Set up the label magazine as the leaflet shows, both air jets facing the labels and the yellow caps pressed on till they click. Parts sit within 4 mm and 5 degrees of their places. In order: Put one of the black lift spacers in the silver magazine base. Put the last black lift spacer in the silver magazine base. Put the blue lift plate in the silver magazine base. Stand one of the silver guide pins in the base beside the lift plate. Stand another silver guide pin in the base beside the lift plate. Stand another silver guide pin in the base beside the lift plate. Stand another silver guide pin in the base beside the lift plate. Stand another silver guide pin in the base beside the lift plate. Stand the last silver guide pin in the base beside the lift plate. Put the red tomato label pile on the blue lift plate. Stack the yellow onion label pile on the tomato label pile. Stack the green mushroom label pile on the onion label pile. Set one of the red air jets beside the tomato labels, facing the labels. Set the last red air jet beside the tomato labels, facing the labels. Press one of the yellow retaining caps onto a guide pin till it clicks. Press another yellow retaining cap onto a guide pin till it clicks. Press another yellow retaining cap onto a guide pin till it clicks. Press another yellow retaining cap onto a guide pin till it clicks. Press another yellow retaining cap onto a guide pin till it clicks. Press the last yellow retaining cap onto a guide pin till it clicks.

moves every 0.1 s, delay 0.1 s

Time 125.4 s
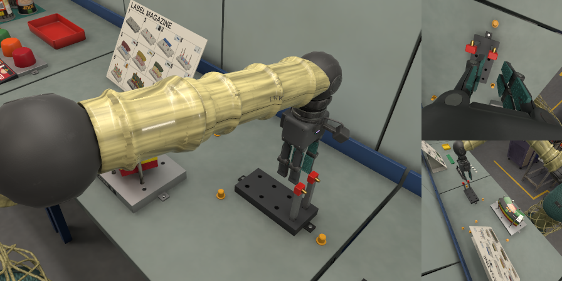C541 R550652400499600500428500431036e460569326

R500525501e505509501
R499521501
R499514501
R499506500
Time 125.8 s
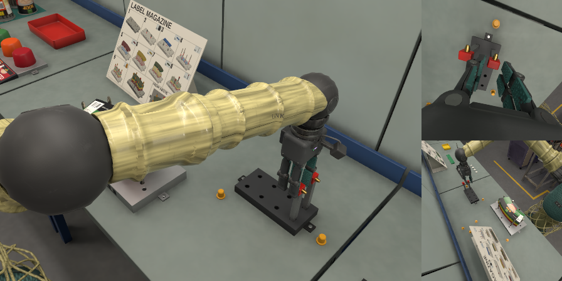C541 R551662400500600500428500431036e462572326

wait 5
R499499501
hold
hold
hold
R499499501500500500474
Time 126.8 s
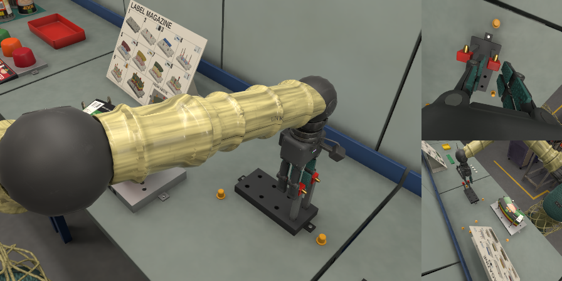C541 R550662400500600500428500431036e462572326

hold
hold
hold
hold
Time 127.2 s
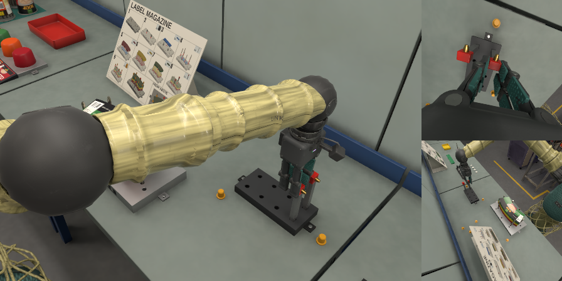C541 R550662400500600500428500431021e462572326

hold
R500493500
R500482500
R496473502500499500500
R490471503499497500500
R480477504499494500500
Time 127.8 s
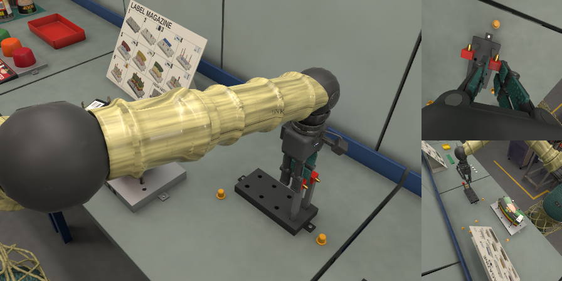C541 R550656400500600500428500431021e460569326

R468487505500490500500e489492481
R457494504500487500500e487495473
R448496502500484500500e485496469
R443496500500483501500e484497467
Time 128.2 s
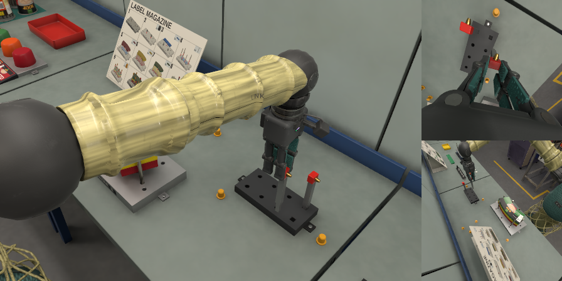C541 R538650402501600500438500421021e456565319

R442496497500483501500e484500467
R444496494500483501500e483502467
R444497492499483501500e484506467
R443497492499482501500
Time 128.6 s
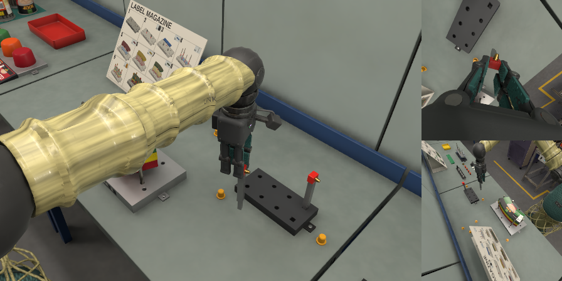C541 R511648401501600500463501407021e446565300

R443497492500482501500
R443497493500483502500
R444496495499483502500e488511476
R444497498499483501500
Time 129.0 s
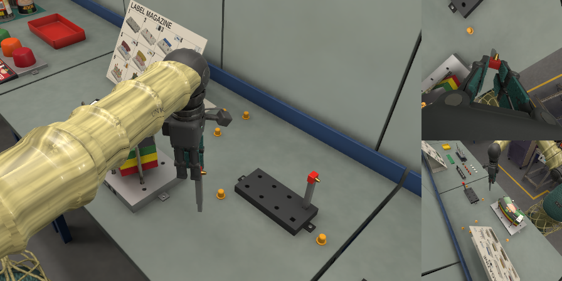C541 R486647398501600501489501401021e440569287

R443497501499483501500e495517482
R443497505500483501500e500518488
R445498510500482501500e501507497
R447497516499483501500e503491509
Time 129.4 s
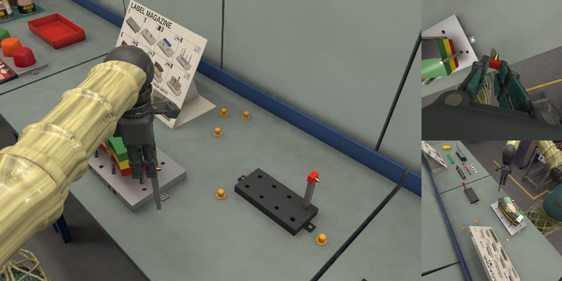C541 R465645399501600500511500401021e438575282

R448497523499483502500e504479519
R451497530500482502500e506471529
R456497536501482501500e508467539
R461497541501483501500e510465547
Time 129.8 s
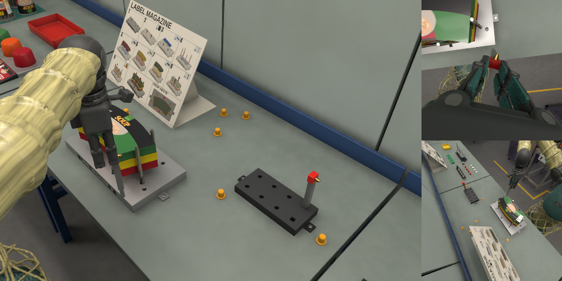C541 R440644410501600499540499408021e441562295

R465498546500483501500e513467555
R471498546500484501500e512472556
R477499544501485502500
R482505536501488502500
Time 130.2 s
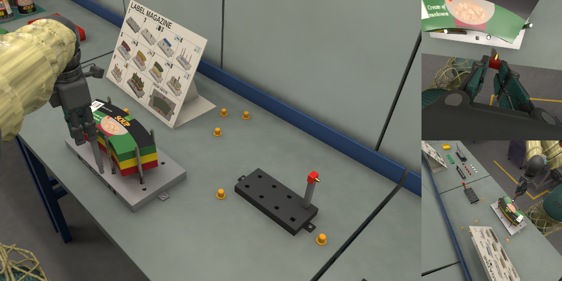C541 R428643426501600499559498419021e444551313

R489514525501492501500e506490535
R495519514501495500500e503493523
R498517506501498500500e503498513
R499512501
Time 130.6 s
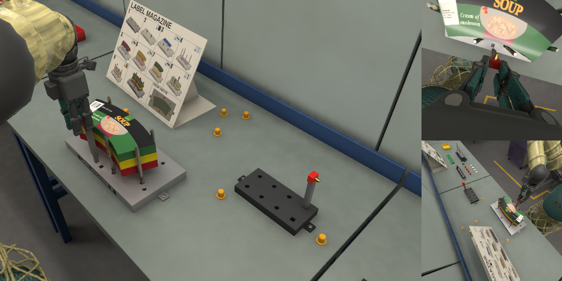C541 R423648437500600499569499428021e447546329

hold
hold
hold
hold
